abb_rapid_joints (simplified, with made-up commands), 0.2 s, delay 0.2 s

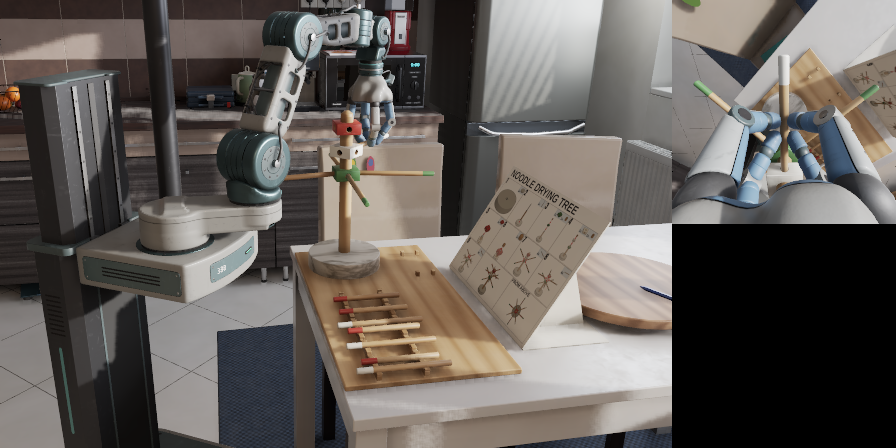R joints -34 -39 21 77 -5 81 136, 295 497 1068, 0 2 -100, 53 -85 -1, 17, tips 0 -18 156, 18 0 156, 0 18 156, -18 0 156. Torso joints 582. Base. Camera 816 -1087 1439, -34 88 -34, 93 36 1
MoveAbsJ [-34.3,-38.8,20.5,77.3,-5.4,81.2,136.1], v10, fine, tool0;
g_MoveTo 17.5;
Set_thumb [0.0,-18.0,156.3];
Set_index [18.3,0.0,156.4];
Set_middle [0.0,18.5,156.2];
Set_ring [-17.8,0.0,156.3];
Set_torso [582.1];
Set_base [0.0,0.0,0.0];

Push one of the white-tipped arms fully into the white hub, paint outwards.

MoveAbsJ [-33.5,-39.9,18.7,79.8,-5.1,80.6,136.2], v50, fine, tool0;
g_MoveTo 2.0;
Set_thumb [0.0,-13.6,154.3];
Set_index [10.0,0.0,152.3];
Set_middle [0.0,10.0,151.5];
Set_ring [-9.7,0.0,152.3];
Set_base [0.0,0.3,0.0];
